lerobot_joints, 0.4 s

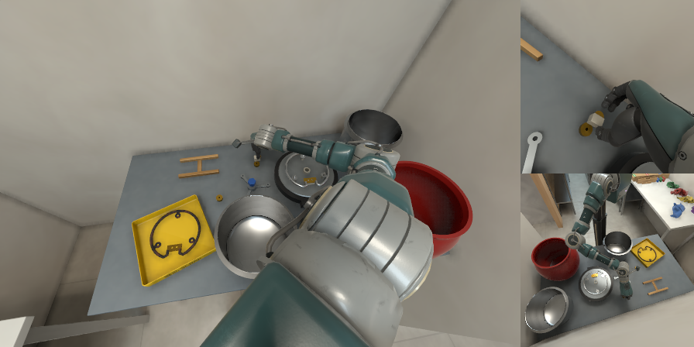R joints 1 59 -16 93 24 -55 60, 485 -462 72, 0 -1 -100, 81 -58 1, 35, tips 15 22 124, 23 72 126, 6 72 125, -10 40 66, -21 39 60. Torso joints 774. Base. Head -48 56. Camera 100 -58 734, 37 -41 -83, -74 -67 0
{"j1.pos": 0.6, "j2.pos": 58.9, "j3.pos": -16.4, "j4.pos": 93.1, "j5.pos": 24.5, "j6.pos": -55.4, "j7.pos": 60.2, "grip.pos": 37, "thumb_x.pos": 14.6, "thumb_y.pos": 21.5, "thumb_z.pos": 124.4, "index_x.pos": 23.2, "index_y.pos": 71.6, "index_z.pos": 125.6, "middle_x.pos": 5.9, "middle_y.pos": 71.9, "middle_z.pos": 125.1, "ring_x.pos": -10.0, "ring_y.pos": 40.2, "ring_z.pos": 66.3, "little_x.pos": -21.4, "little_y.pos": 39.0, "little_z.pos": 59.5, "t1.pos": 774.4, "forward.pos": 0.0, "left.pos": 0.0, "turn_left.pos": 0.0, "pan.pos": -48.0, "tilt.pos": 55.9}

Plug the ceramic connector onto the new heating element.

{"j1.pos": 0.9, "j2.pos": 58.1, "j3.pos": -16.9, "j4.pos": 92.2, "j5.pos": 23.5, "j6.pos": -55.3, "j7.pos": 60.3, "grip.pos": 36, "thumb_x.pos": 14.8, "thumb_y.pos": 21.7, "thumb_z.pos": 124.4, "index_x.pos": 23.2, "index_y.pos": 71.8, "index_z.pos": 125.6, "middle_x.pos": 5.9, "middle_y.pos": 70.9, "middle_z.pos": 125.1, "ring_x.pos": -10.1, "ring_y.pos": 40.2, "ring_z.pos": 66.3, "little_x.pos": -21.1, "little_y.pos": 39.1, "little_z.pos": 59.6, "t1.pos": 774.4, "forward.pos": 0.0, "left.pos": -0.1, "turn_left.pos": 0.0, "pan.pos": -48.0, "tilt.pos": 55.9}
